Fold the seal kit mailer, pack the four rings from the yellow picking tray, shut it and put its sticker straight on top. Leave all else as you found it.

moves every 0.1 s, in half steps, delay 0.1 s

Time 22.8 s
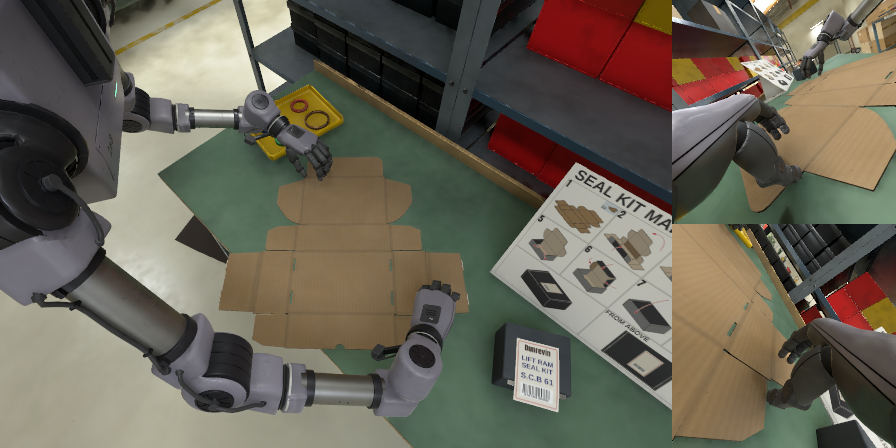C559 R537703318535591524517469593050t515515625i523579626m505579625r486580622l465580609e443647279 L469702415528590466421542545050t515486624i523421625m505421625r486420622l465420610e362652434

R500500529500490502500 L466500505500490500500 B508510475
R502500527500490500500 L469500502500490500500 B509510475
R503500525500490500500 L469500502500490500500 B509510476
R502500527500490500500 L469500503500490500500 B508510476
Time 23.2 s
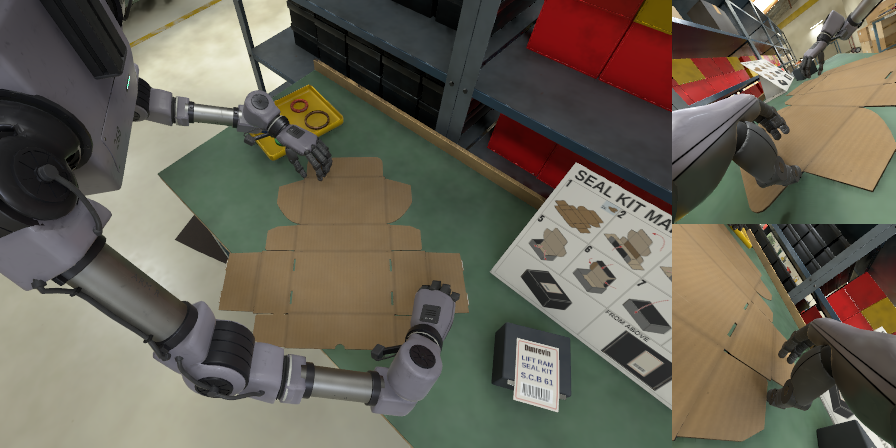C559 R537703318535591524517469593050t515515625i523579626m505579625r486580622l465580609e444646284 L469702415528590466421542544050t515486624i523421625m505421625r486420622l465420610e362649441

R502500529500490500500 L469500503500490500500 B508510475
R502502527500490500500 L469502503500492500500 B508510475
R503500525500492500500 L471500504500492500500 B508510477
R503500525500492500500 L469500502500490500500 B508510477
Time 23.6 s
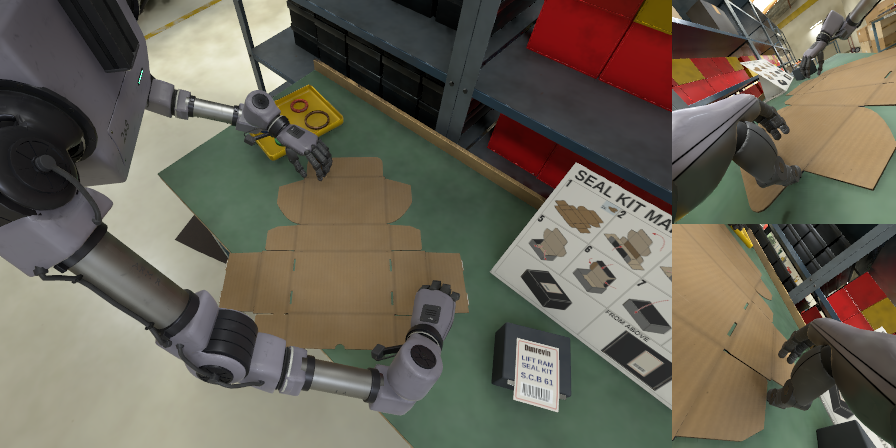C559 R537703318535591524517469593049t515515625i523579626m505579625r486580622l465580609e444646287 L469702416528590466421542545050t515486624i523421625m505421625r486420622l465420610e363647446

R500500527500490500500 L469500502500490500500 B508510477
R503500525500490500500 L471500502498492500500 B508510477
R503500525500492500500 L472500504500492500500 B507509477
R501500525500492502500 L471500504500490500500 B507509477
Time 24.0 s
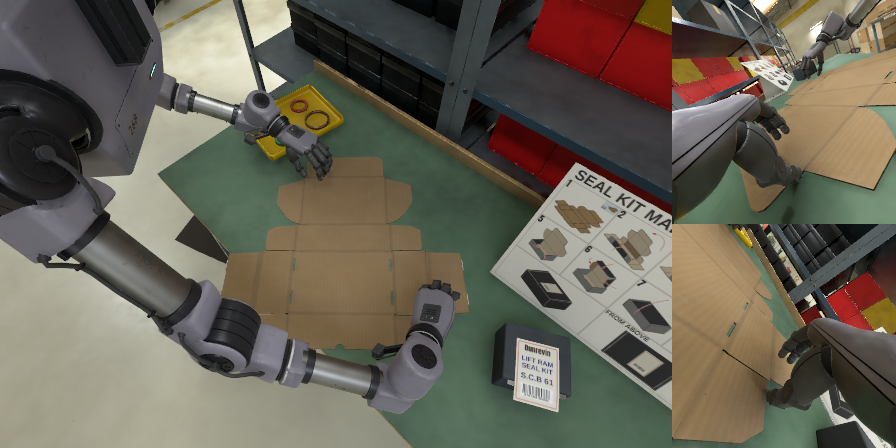C559 R537703318535591524518469593050t515515625i523579626m505579625r486580622l465580609e444645292 L469702416528590466421542545050t515486624i523421625m505421625r486420622l465420610e364643453

R501500523500492500500 L471500502500492500500 B507509479
R503500523500492500500 L473500500500492500500 B507509480
R503500523500490500500 L475500503500492500500 B507509479
R502500521500492500500 L473502502500492500500 B507508480
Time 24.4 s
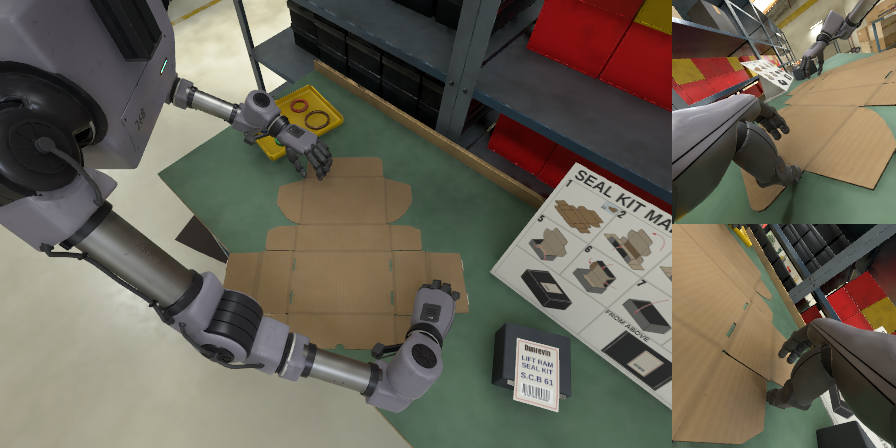C559 R537703318535591524517469593049t515515625i523579626m505579625r486580622l465580609e445645295 L469702416528590466421542545050t515486624i523421625m505421625r486420622l465420610e366639456

R502500521500492500500 L475500503500492500500 B507508481
R500500520500492500500 L475500501500492500500 B507508481
R502500521500492500500 L477500503500492500500 B506508481
R502500519500494500500 L477502503500494500500 B505507483
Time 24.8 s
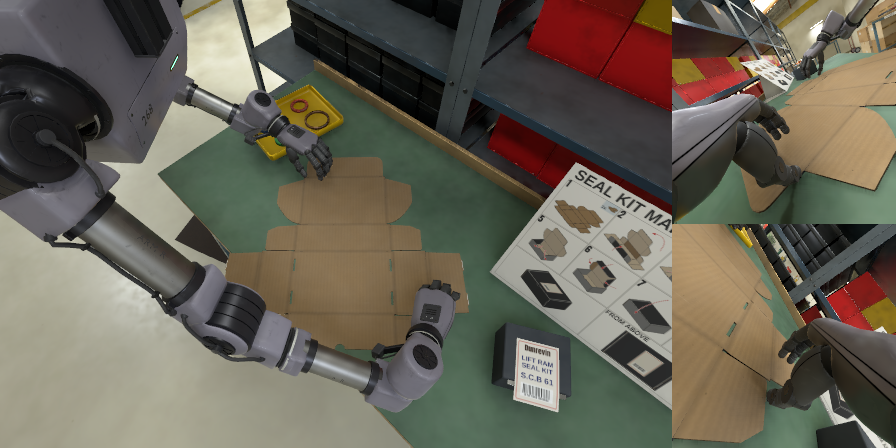C559 R537703318535591524517469594049t515515625i523579626m505579625r486580622l465580609e446644298 L469702416528590466421542545050t515486624i523421625m505421625r486420622l465420610e368636458

R500500518502494500500 L477500501500494500500 B505507483
R502500519502494500500 L479500502500494500500 B506507484
R503500517500494500500 L481500502500494500500 B506506485
R501500515498494500500t501499499 L483500503500494500500 B505506486
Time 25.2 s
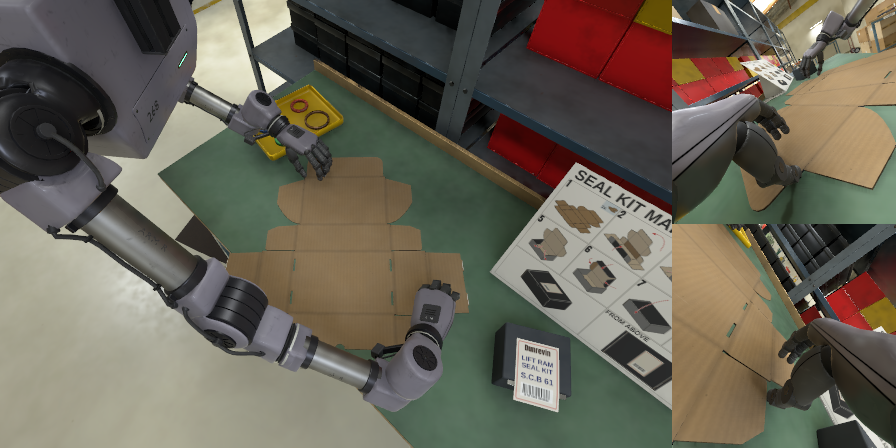C559 R537703318535591524518468593050t515515625i523579626m505579625r486580622l465580609e447644300 L469702416528590466421542545050t515486624i523421625m505421625r486420622l465420610e370633459

R499500514500494502500 L482500500500494500500 B504506486
R501500515500494500500 L483500503500494500500 B504505487
R503500515500496500500 L485500503 B504505488
R502500511500496500500 L485500501500496500500 B504505489
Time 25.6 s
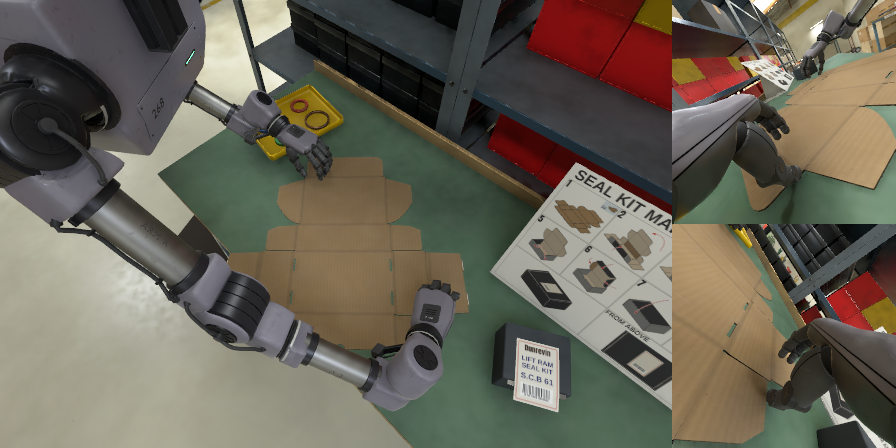C559 R537703318535591523518469593050t515514624i523579626m505579625r486580622l465580609e447643302 L469702416528590466421542545050t515486624i523421625m505421625r486420622l465420610e371630459

R501500513500496500500 L485500501500496500500 B504505489
R500500510500496500500 L487500501500496500500 B503504490
R500500508500496500500t499500501 L490500500500496500500 B503503491
R500500508 L490500500 B502503492
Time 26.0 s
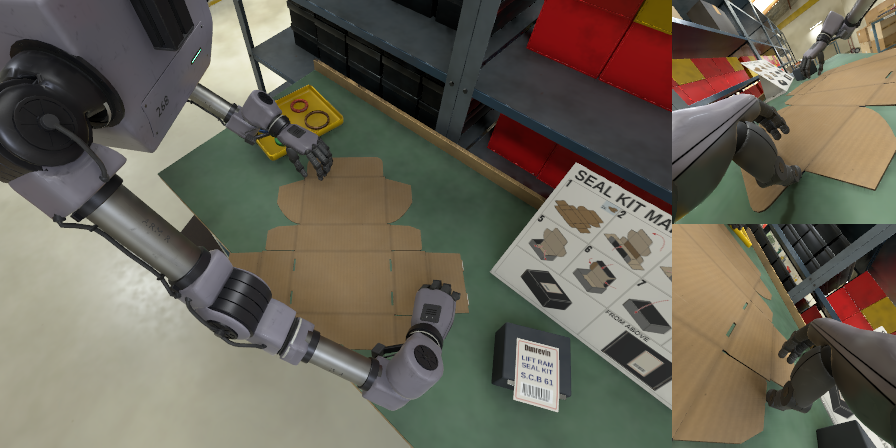C559 R537703318535591524518469593051t515514624i523579626m505579625r486580622l465580609e448643303 L469702416528590466421542545050t515486624i523421625m505421625r486420622l465420610e372629459

R503500507500498500500 L492500500500498500500 B502503493
R500500508500496500500 L491500502500496500500 B502503494
R499500506 L494500501 B502502495
R499500504 L496500501 B502502496
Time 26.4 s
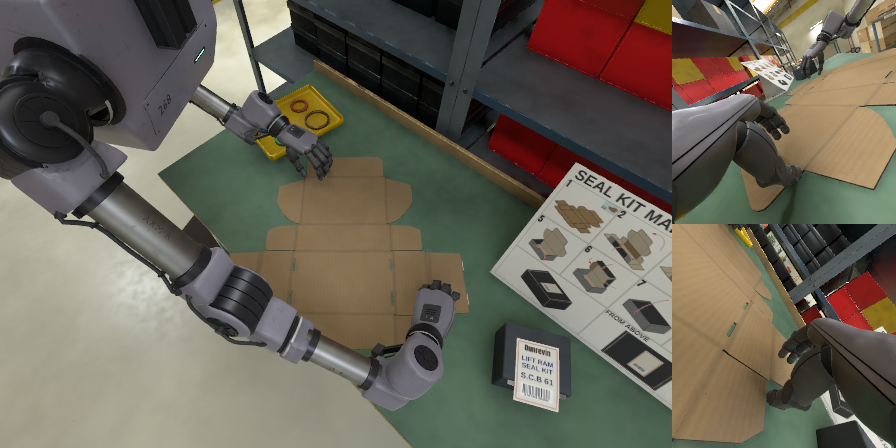C559 R537703318535591523518469593051t515514625i523579626m505579625r486580622l465580609e448643304 L469702416528590466421542545050t515486624i523421625m505421625r486420622l465420610e373627459

R501500504 L496500501 B501501497
R501500504 B501501498
L496500499500498500500
R500500500500498500500
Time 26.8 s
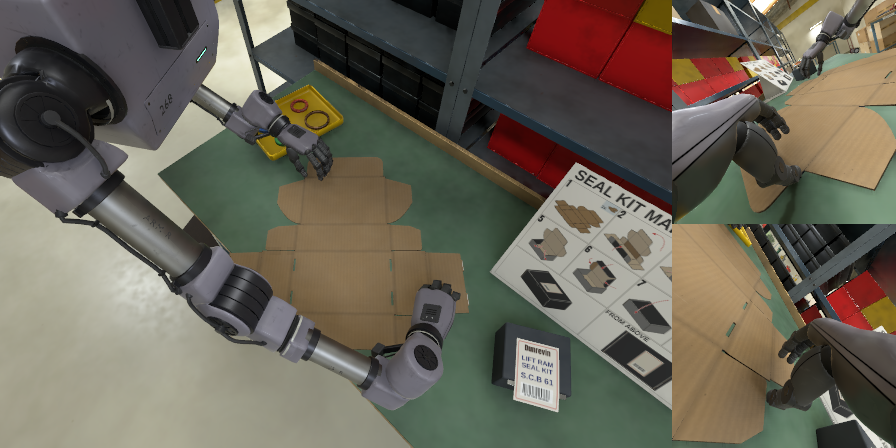C559 R537703318535591523518469593050t514514625i523579626m505579625r486580622l465580609e448643304 L469702416528590466421542545050t515486624i523421625m505421625r486420622l465420610e373627459

hold
hold
R498500500 L502500500
R493502492 L511502504
R485502484502502502500 L525502509502502500500
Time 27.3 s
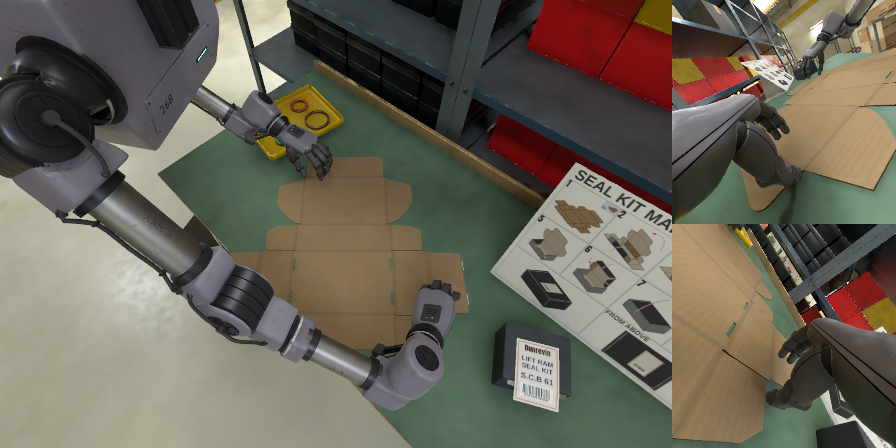C559 R537703318535591524517469593050t514514625i523579626m505579625r486580622l465580609e448643304 L469702416528590466421542545050t515486624i523421625m505421625r486420622l465420610e373627458

R474502478t501500500 L542502513502504500500
R463502472 L560500517502504500500
R452502467 L578500519504504501500
R442502465 L590500517504504501500
